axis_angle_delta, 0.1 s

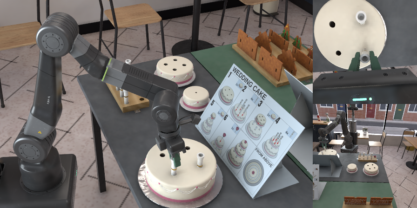R 526 -137 931, 16 5 -99, 31 -95 0, 24. Base. Camera 387 -1152 1913, 6 80 -60, 100 -7 0

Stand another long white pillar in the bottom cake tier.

position: 0.0 0.0 -1.9; rotation: -0.04 -1.00 0.00 0.4; gripper: 3.8
